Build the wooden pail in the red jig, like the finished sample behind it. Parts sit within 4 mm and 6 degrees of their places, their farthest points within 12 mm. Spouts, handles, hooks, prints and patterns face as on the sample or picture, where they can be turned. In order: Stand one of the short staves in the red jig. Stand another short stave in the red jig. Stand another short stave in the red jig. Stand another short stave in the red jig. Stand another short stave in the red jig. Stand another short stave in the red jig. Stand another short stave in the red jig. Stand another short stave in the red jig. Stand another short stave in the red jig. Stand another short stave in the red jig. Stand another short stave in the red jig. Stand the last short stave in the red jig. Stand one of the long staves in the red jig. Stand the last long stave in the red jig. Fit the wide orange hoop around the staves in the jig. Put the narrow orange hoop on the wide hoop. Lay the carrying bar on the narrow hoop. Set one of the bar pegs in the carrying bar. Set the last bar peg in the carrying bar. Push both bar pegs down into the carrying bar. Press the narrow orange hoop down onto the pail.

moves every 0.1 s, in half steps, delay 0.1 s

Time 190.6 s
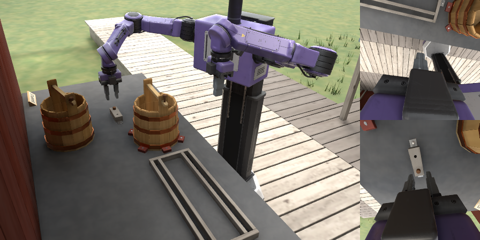C531 R422676583500600500411500455033e441607663 L536627503500600500454500589000e618593500

R499556516
R500542504
R500522500
hold
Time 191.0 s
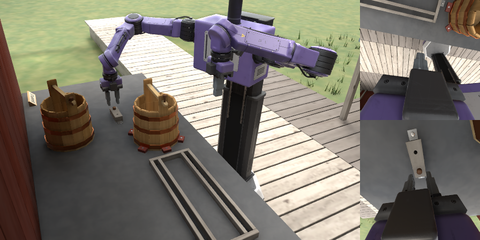C531 R422684585500600501411500455033e441609664 L536627502500600500454500589000e618593500

hold
hold
R500510500
R500522500
R502530500
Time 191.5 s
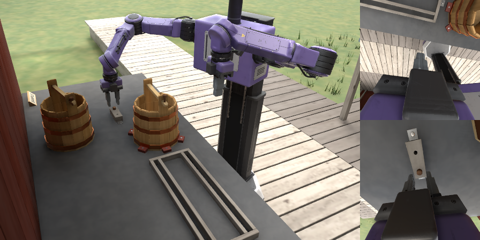C531 R422685585500600501411500455033e441609663 L536627503500600500454500589000e618593500

R502528500
R502520500
R500510500
hold
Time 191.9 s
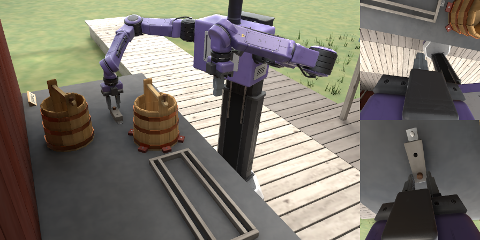C531 R422690585500600501411500455033e440610662 L536627503500600500454500589000e618593500

hold
R500500500500500500468
hold
hold
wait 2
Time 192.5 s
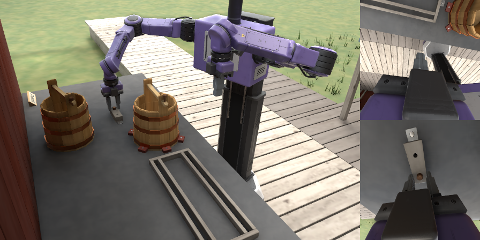C531 R422690585500600501411500454015e440610662 L536627503500600500454500589000e618593500

hold
R500498500e500506506
R500488500
R500474500
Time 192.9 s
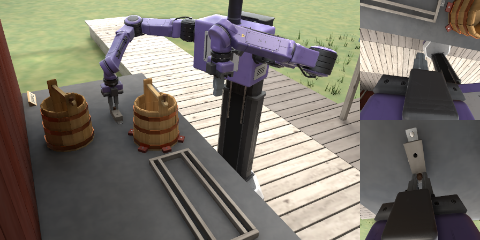C531 R422690585500600501411500455015e440611663 L536627503500600500454500589000e618593500

R502450500
R508428497
R527410488 L492498503
R546402478 L477498506
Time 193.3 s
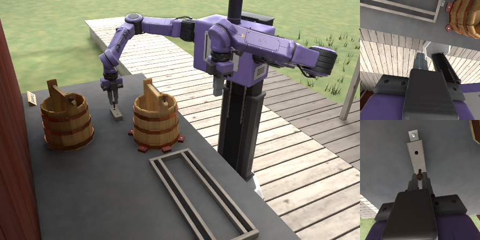C531 R423678584499600500411500455015e441607664 L536627503500600500454500589000e617593500

R563400469e501466488 L451498510
R571402464e500468478 L426498516
R575404460 L400496522
R575404460500500498500 L384494527e387484505
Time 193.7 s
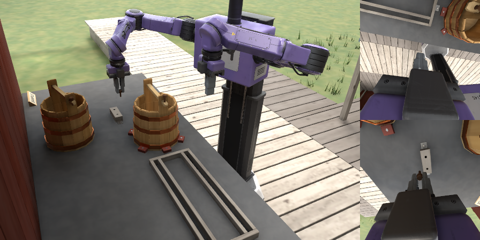C531 R436660578499600500411499455015e441601661 L525626505501600500454500589000e606590499

R577404462 L375492530e378488514
R577404462 L373492532500502502500e378494522
R577404462 L379494531e383494531
R575406462 L387496527e393494538
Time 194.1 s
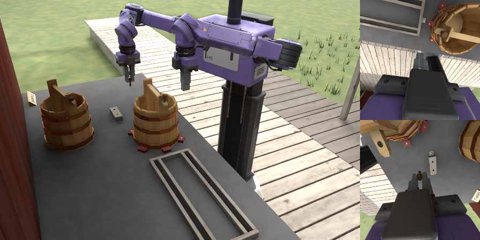C531 R451641570500600500411500455015e442591654 L500625511501600500455500589000e583587503

R571414464 L410508521e417504532
R565428465 L437522515
R555458464 L465532509
R543488463 L486530503
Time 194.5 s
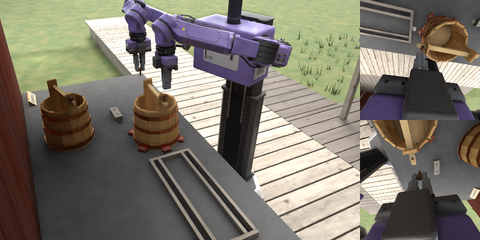C531 R461629564500600500411500455015e446582646 L489628514501600500455500589000e571589508

R529512468 L496520500
R516520477
R507516489
hold
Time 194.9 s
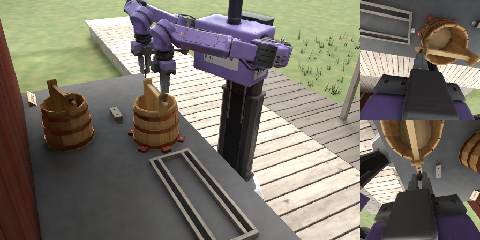C531 R465632559500600501411500455015e447581641 L489631514500600500455500589000e571590507

hold
hold
hold
R502506500
R502514502
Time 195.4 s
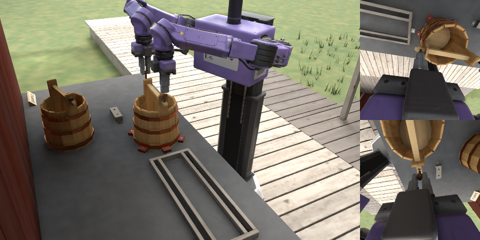C531 R465632559500600500411500455015e447582641 L489631514500600500455500589000e571590507

R502520502
R500524500
R500524500e494516500
R500522500e494518500
